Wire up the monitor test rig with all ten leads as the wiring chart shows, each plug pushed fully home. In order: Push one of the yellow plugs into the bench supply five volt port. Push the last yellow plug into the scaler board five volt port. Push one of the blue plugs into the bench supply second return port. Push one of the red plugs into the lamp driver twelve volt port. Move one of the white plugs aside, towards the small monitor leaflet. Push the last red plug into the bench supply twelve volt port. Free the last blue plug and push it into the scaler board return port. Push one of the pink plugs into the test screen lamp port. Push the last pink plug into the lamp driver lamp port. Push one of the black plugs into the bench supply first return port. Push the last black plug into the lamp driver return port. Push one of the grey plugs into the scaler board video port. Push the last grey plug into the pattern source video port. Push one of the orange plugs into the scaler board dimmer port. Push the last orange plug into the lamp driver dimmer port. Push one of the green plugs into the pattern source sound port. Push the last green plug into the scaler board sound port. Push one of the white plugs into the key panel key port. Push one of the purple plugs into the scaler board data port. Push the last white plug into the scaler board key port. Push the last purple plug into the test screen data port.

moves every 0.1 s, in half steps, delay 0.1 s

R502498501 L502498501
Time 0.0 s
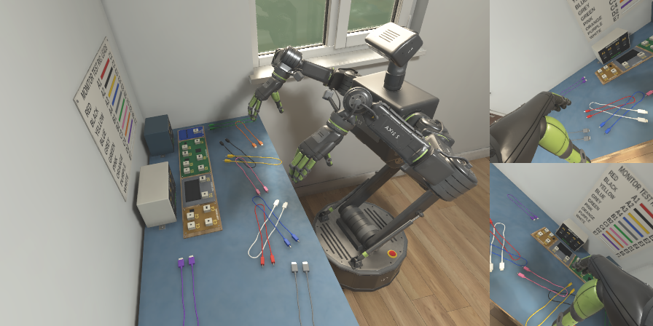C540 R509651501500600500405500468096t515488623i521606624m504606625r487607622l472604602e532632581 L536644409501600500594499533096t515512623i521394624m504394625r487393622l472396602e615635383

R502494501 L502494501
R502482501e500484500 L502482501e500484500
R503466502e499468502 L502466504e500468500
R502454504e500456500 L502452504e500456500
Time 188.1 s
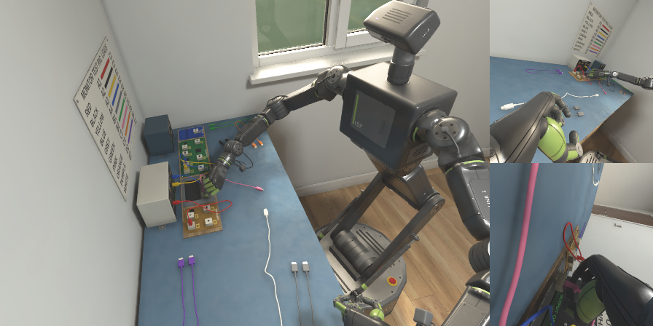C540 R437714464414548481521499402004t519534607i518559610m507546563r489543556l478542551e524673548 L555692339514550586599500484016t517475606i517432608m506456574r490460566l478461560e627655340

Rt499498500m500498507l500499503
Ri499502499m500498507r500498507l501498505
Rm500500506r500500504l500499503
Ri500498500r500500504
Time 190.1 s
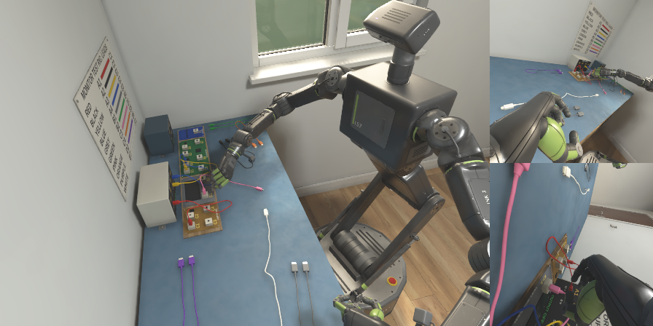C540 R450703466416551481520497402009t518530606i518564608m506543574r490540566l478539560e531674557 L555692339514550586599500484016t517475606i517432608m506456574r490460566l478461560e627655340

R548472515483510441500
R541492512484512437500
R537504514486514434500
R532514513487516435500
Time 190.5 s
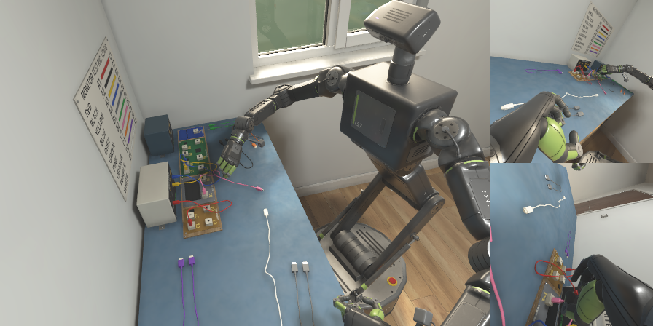C540 R462698469442578478508479403009t518530606i518564608m506543574r490540566l478539560e531667563 L555692339514550586599500484016t517475606i517432608m506456574r490460566l478461560e627655340

R528520512489516436500
R525524510492516435500
R525526510496518436500
R528530512499518436500
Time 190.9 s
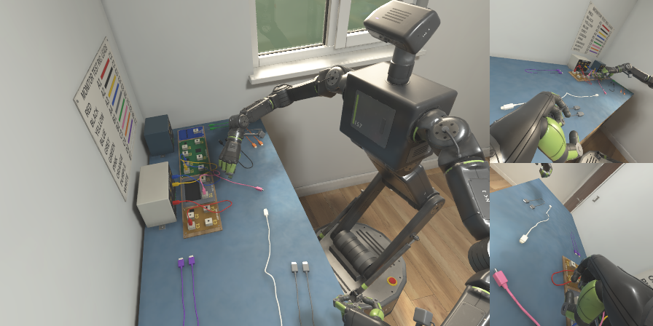C540 R469703471482595475484472405009t518530606i518564608m506543574r490540566l478539560e530667561 L555692339514550586599500484016t517475606i517432608m506456574r490460566l478461560e627655340

R530530514501518437500
R532530513502516438500
R537532514504514442500
R538532515506512453500
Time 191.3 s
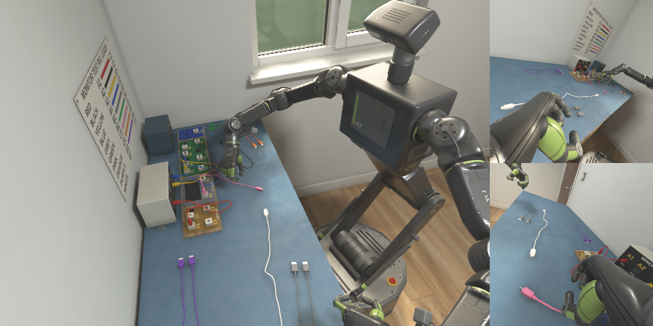C540 R477710474525593475461486409009t518530606i518564608m506543574r490540566l478539560e529669558 L555692339514550586599500484016t517475606i517432608m506456574r490460566l478461560e627655340

R538530512506508467500
R526518509503504482500
hold
hold
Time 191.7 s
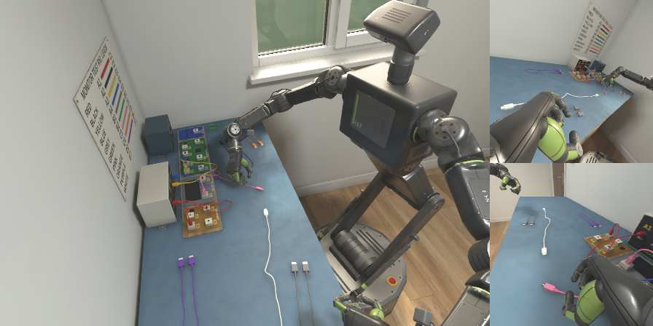C540 R485716476547585475453500411009t518530606i518564608m506543574r490540566l478539560e530671558 L555692339514550586599500484016t517475606i517432608m506456574r490460566l478461560e627655340

hold
R523506489
R545514478
R551528477
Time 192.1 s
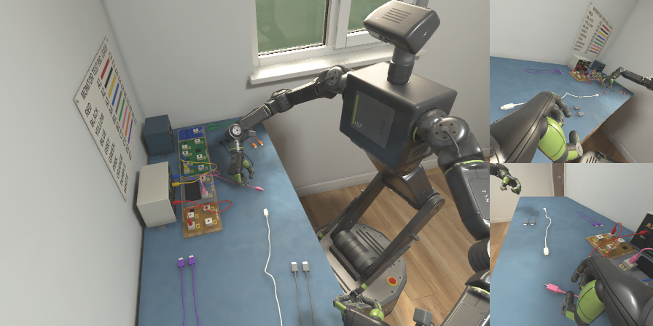C540 R488717474547585475454500411009t518530606i518564608m506543574r490540566l478539560e530671558 L555692339514550586599500484016t517475606i517432608m506456574r490460566l478461560e627655340

R541534480
R526532487
R511522495
R502514501
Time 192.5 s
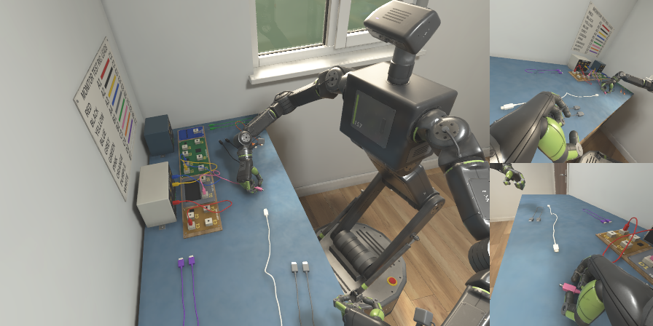C540 R495724470547585475454500411009t518530606i518564608m506543574r490540566l478539560e533674559 L555692339514550586599500484016t517475606i517432608m506456574r490460566l478461560e627655340

R500508503
hold
hold
Rt500505500i501495500
hold
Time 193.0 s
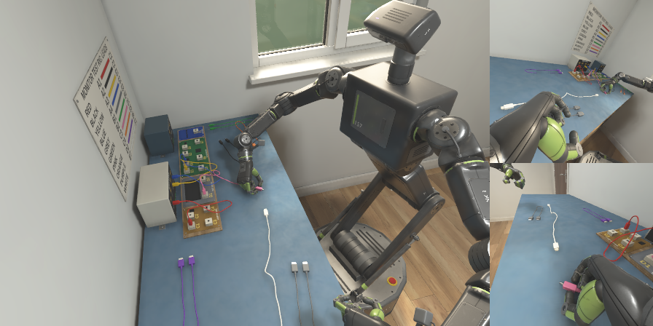C540 R495725470547585475454500411009t518530606i518564608m506543574r490540566l478539560e534675558 L555692339514550586599500484016t517475606i517432608m506456574r490460566l478461560e627655340

Ri501495500
Ri500495500
Ri500495500
Rt500500499i500497499
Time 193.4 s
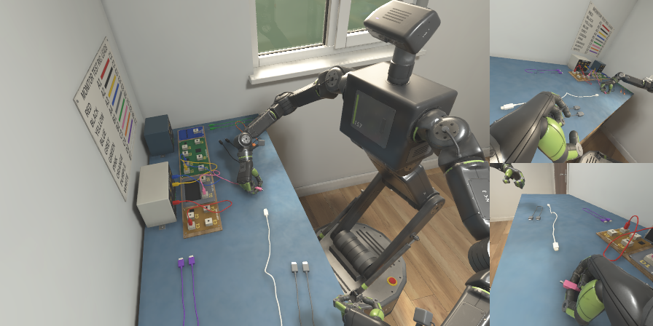C540 R495725470547585475453500412002t518534607i519559608m506543574r490540566l478539560e534675558 L555692339514550586599500484016t517475606i517432608m506456574r490460566l478461560e627655340

Rt500507496i501492495m500500498r500500498l501500498
Rt501513493i503487492m501500497r500500497
Rt501514493i503486492m501500497l501500497
Rm500500497r500500497
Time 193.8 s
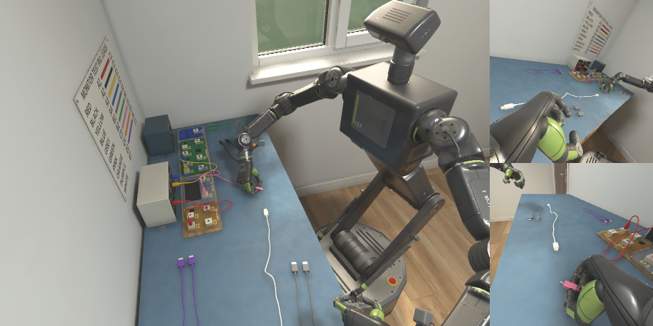C540 R495725470547585475453500411001t518535606i518558608m506543572r490540564l479539558e534675558 L555692339514550586599500484016t517475606i517432608m506456574r490460566l478461560e627655340

Rm500500497r500500497l501500498
Rm500500497r500500497l500500498
Rm500500497r500500497l500500498
hold
Rm500500497r500501497l500501498
hold
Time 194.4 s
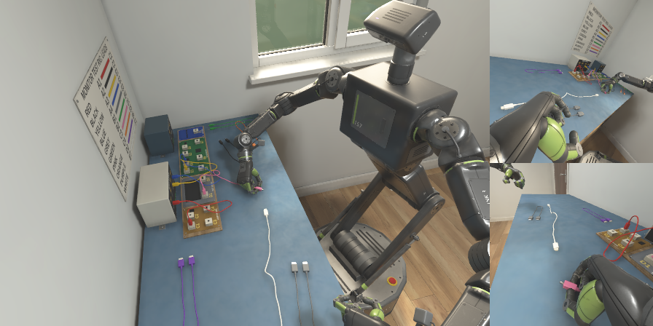C540 R495725470547585475453500411001t518535606i518557608m507543566r490540559l479540554e533675558 L555692339514550586599500484016t517475606i517432608m506456574r490460566l478461560e627655340

hold
Rm500501498r500501499l500501498
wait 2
R502474504500500503500m500501499r500501499
R500446500499498509500
R488420479497494525500t501512493i503487492r500501499l500501500
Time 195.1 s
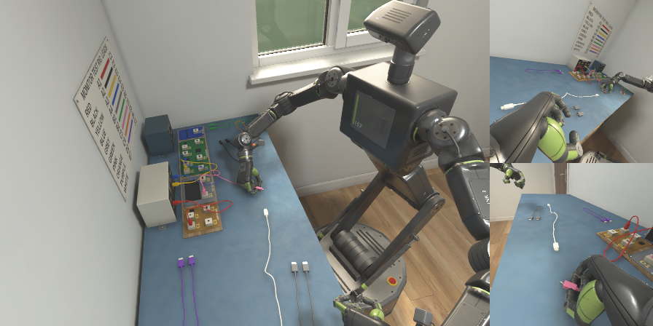C540 R495723471546585475454500411001t518535606i518557608m507545563r490542557l478541551e533674559 L555692339514550586599500484016t517475606i517432608m506456574r490460566l478461560e627655340

R478414455495488541500t501508496i502491495r499501499
R469428436495482553500t500506497i501493496
R464450426496480558500
R460466425499480560500i502492496
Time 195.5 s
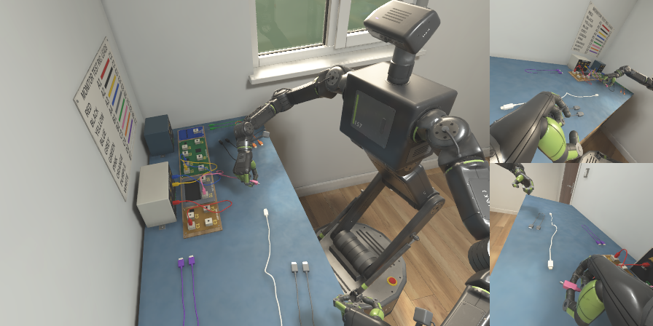C540 R489707460519595476466484407002t518535606i518557608m507545562r489543556l478542551e528671555 L555692339514550586599500484016t517475606i517432608m506456574r490460566l478461560e627655340

R458474431502480560500t501508496i502491495
R456480437503480561500t501510495i502490494
R452482444506480561500t501511494i502488493
R445486446510480561500t501513493i502487492
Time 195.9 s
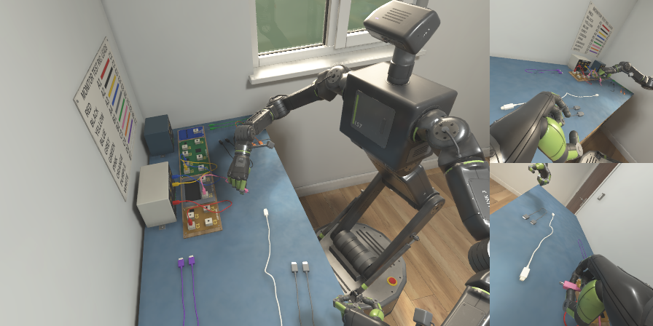C540 R479702447484596478487476404002t518534606i519557608m507545562r489543556l478542551e523673546 L555692339514550586599500484016t517475606i517432608m506456574r490460566l478461560e627655340

R438490449513482561500t501514492i503486491
R430496450513482561500
R422504454514484559500t502514492
R420524461515486552500
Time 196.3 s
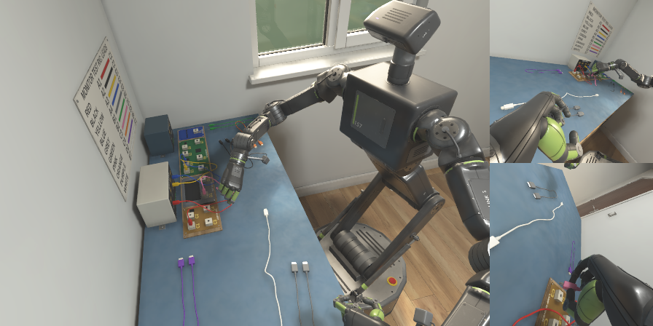C540 R464700435446582482510485402001t517535606i519557608m507545562r489543556l478542551e518673534 L555692339514550586599500484016t517475606i517432608m506456574r490460566l478461560e627655340

R424542466514490542500
R442552478509494526500
R464548492504498512500
R482530502
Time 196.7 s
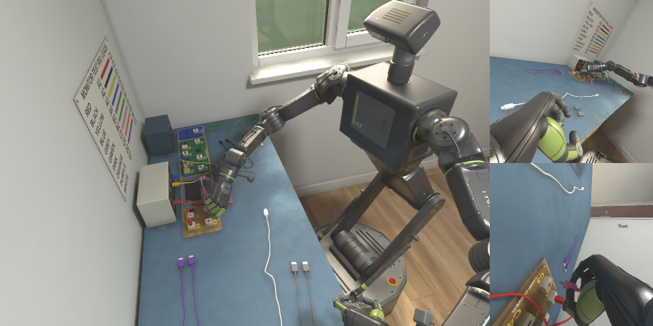C540 R446708427424564484521500402002t518534606i519557608m507545562r489543556l478542551e516674521 L555692339514550586599500484016t517475606i517432608m506456574r490460566l478461560e627655340

Rt501512493i502488492
R502500504t500508496i501492495
Rt500506497i500493496
hold
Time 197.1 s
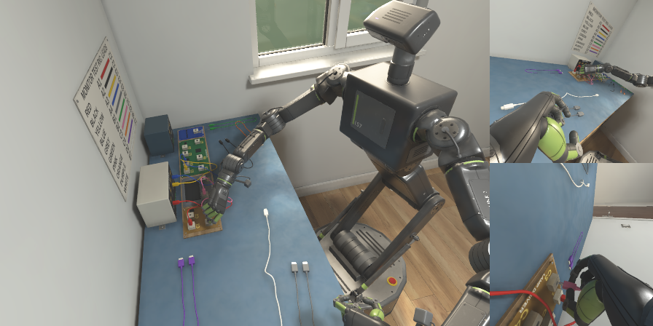C540 R444711427424563484520500402001t518535606i521557608m507545562r489543556l478542551e516674521 L555692339514550586599500484016t517475606i517432608m506456574r490460566l478461560e627655340

hold
hold
R502498501498500506500
R503498502497500510500
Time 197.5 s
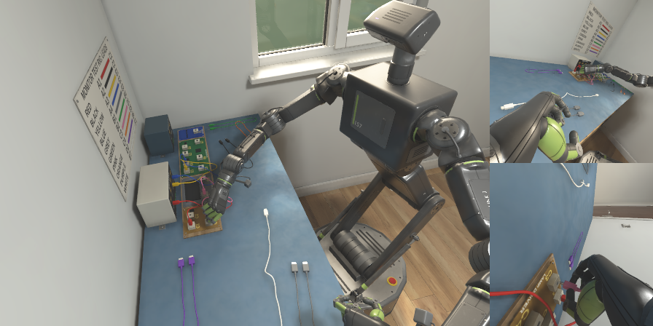C540 R444711427423562484520500402002t518534606i519557608m507545562r489543556l478542551e516675521 L555692339514550586599500484016t517475606i517432608m506456574r490460566l478461560e627655340

R503500502498500513500
R500500503498500516500
R500502503498500516500
R500500503499500512500
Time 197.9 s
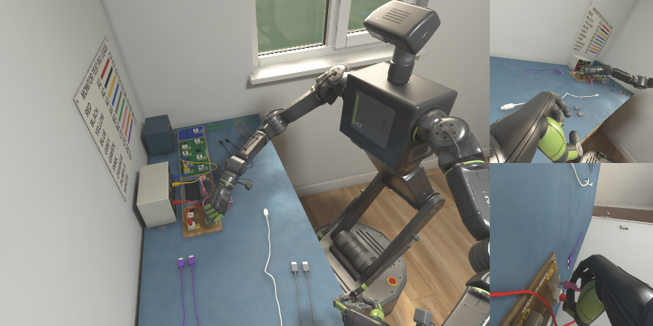C540 R444711427417554484520501402002t518534606i519557608m507545562r489543556l478542551e519678521 L555692339514550586599500484016t517475606i517432608m506456574r490460566l478461560e627655340

R502498504500500507500
hold
hold
R500498503
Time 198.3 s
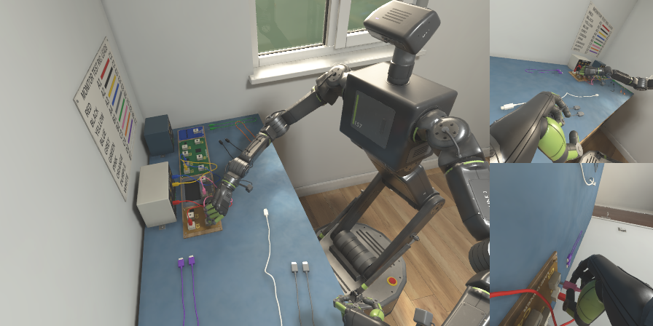C540 R444711427415550484520502402002t518534606i519557608m507545562r489543556l478542551e520679522 L555692339514550586599500484016t517475606i517432608m506456574r490460566l478461560e627655340

hold
R500500503
R500504503
R500506503
R502506501
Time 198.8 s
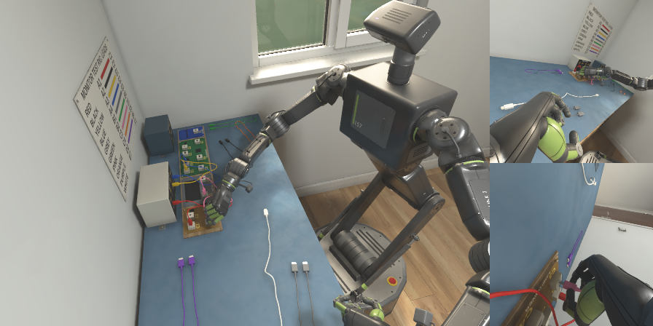C540 R444712427415550484520502402002t518534606i519557608m507545562r489543556l478542551e520679522 L555692339514550586599500484016t517475606i517432608m506456574r490460566l478461560e627655340

R500504503
R502504504t501507497
Rt502508496i502491495
Rt502510495i502490494
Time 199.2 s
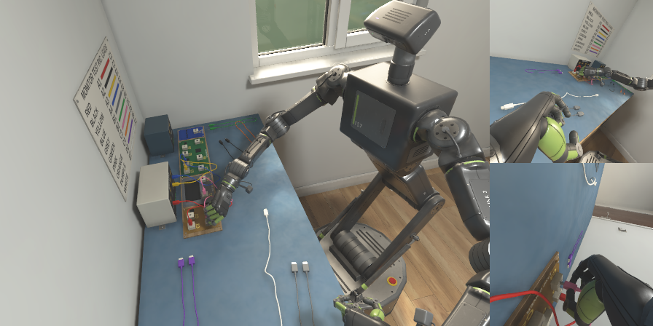C540 R444712427415550483520502402002t518534606i519557608m507545562r489543556l478542551e520680521 L555692339514550586599500484016t517475606i517432608m506456574r490460566l478461560e627655340

Rt502512494i502488493
R499504504t502513493i501487491
R499504504t502514493i502486491
R502504504
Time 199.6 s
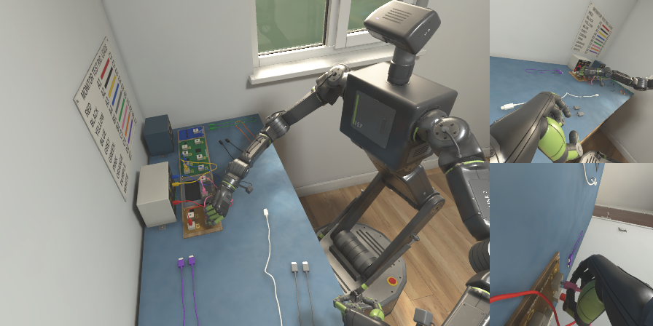C540 R444712427415550483520502402002t518535606i519557608m507545562r489543556l478542551e520680521 L555692339514550586599500484016t517475606i517432608m506456574r490460566l478461560e627655340

hold
hold
hold
R501508506497500500500t503520488i504481486
R503512507496500502500t504522486i505479484
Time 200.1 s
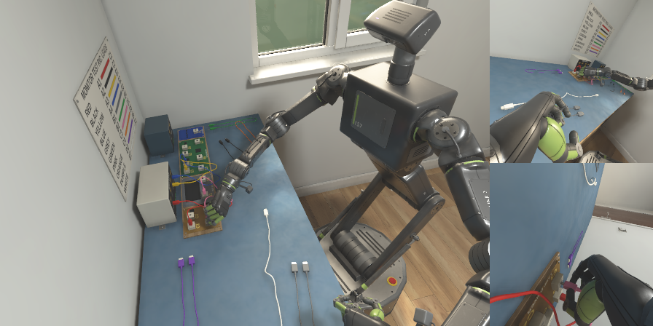C540 R444712427415550483520502402002t518535606i519557608m507545562r489543556l478542551e520680521 L555692339514550586599500484016t517475606i517432608m506456574r490460566l478461560e627655340

R503516507496500502500t504523486i505478484
R503518507
R503520507498500499500
R503524507498500496500
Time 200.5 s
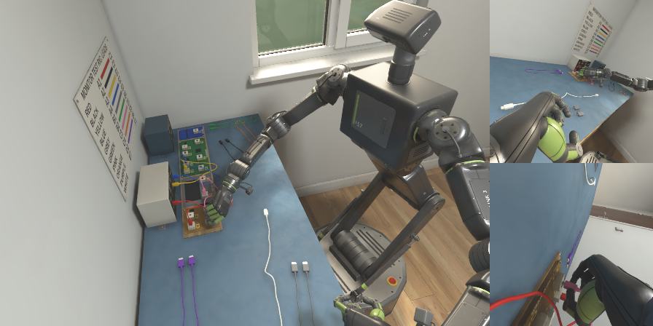C540 R444713428414547481520499402001t518535606i518557608m507545562r489543556l478542551e521681522 L555692339514550586599500484016t517475606i517432608m506456574r490460566l478461560e627655340

R503526507
hold
R504518505
hold
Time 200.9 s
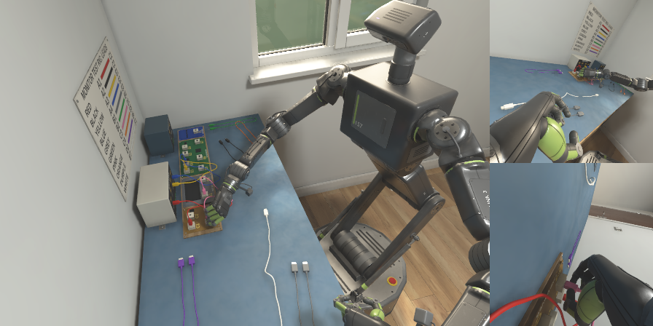C540 R444714428414548481521497402001t517535606i518557608m507545562r489543556l478542551e521681522 L555692339514550586599500484016t517475606i517432608m506456574r490460566l478461560e627655340

hold
R505518506501500496500
R507520505502500494500
R505520506502500494500
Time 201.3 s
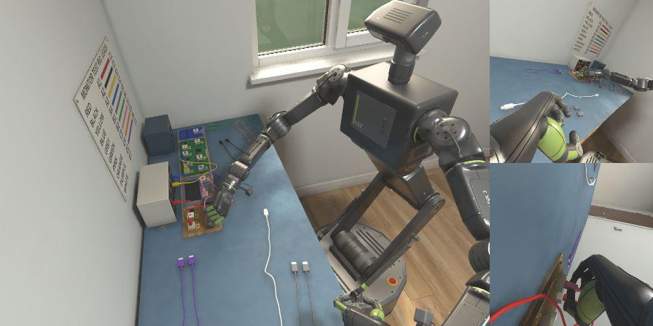C540 R444714428415549480521496402001t517535606i518557608m507545562r489543556l478542551e521681522 L555692339514550586599500484016t517475606i517432608m506456574r490460566l478461560e627655340

R505518506503500495500
R504510505505500496500
R505502503507500500500
R503496502507500500500
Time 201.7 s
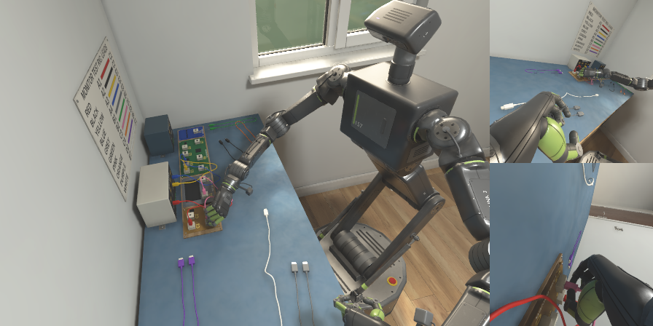C540 R444715427416551481521498402001t516535606i518557609m507545562r489543556l478542551e520680522 L555692339514550586599500484016t517475606i517432608m506456574r490460566l478461560e627655340

R503492502506500499500
R503490502
R503492502500500503500
R503492502
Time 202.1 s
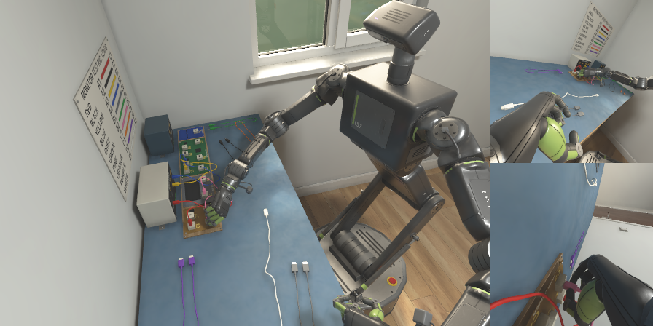C540 R444714427416552483521502402001t518535607i518557609m507545562r489543556l478542551e520679521 L555692339514550586599500484016t517475606i517432608m506456574r490460566l478461560e627655340

hold
Rt503518489i504483488
R503496502t501507497i501493497
R503498502t500499500i500501500
Rt500496500i500503500
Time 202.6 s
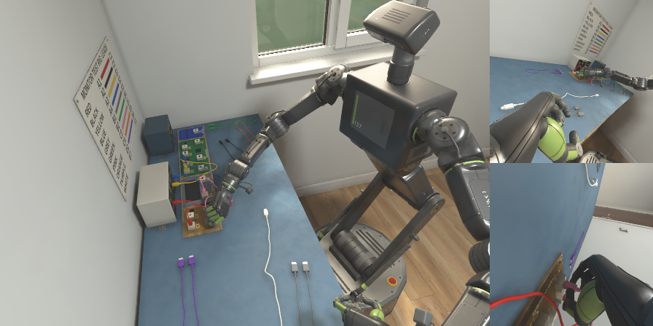C540 R444714427415551483521502402001t518535607i518557609m507545562r489543556l478542551e520680522 L555692339514550586599500484016t517475606i517432608m506456574r490460566l478461560e627655340

Rt500495500i500505499
Rt499494500i499508499m500499505r500498504l501498503
R503498502t499498499i499505499m500498507r500499504l501497504
R509492504m500499508r501498507l500499503
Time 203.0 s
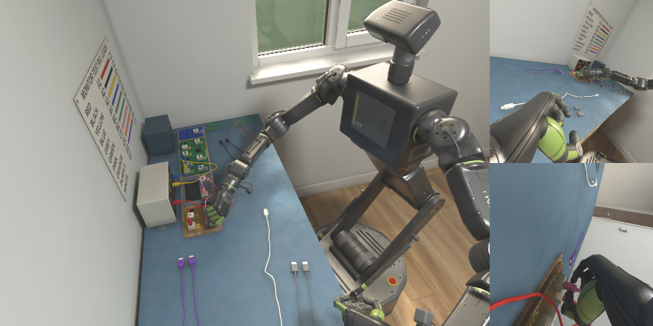C540 R445714427416551483521502402011t518528607i518564608m507544565r489541558l478541552e520680522 L555692339514550586599500484016t517475606i517432608m506456574r490460566l478461560e627655340

R514488508m500500506l500500502
R522482511t500501500m500500504r500500504l500500502
R527478510m500500503r500500502
R520484507r500500502l500500502
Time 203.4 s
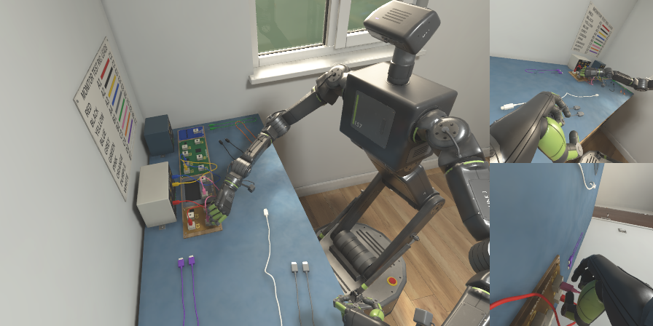C540 R448711428416551483521502402010t518529606i518565608m507543573r490541564l478540556e522681525 L555692339514550586599500484016t517475606i517432608m506456574r490460566l478461560e627655340

Ri500499500l501500502
Rr500500501
Rr500500501l501500502
R503494502
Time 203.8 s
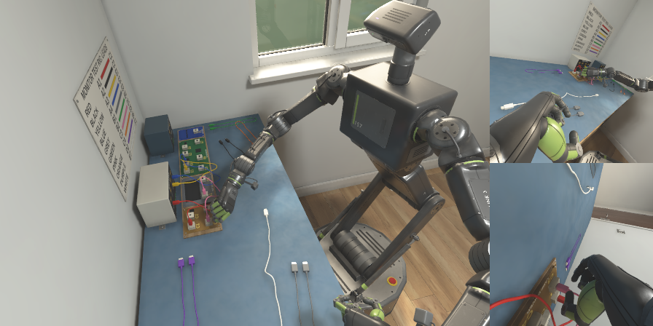C540 R450710429416551483521502402009t518530606i518564608m507543574r490540565l479540558e522681525 L555692339514550586599500484016t517475606i517432608m506456574r490460566l478461560e627655340

R520478507l500499501
R539460511500502497500
R563440515495502487500
R581430518490502473500
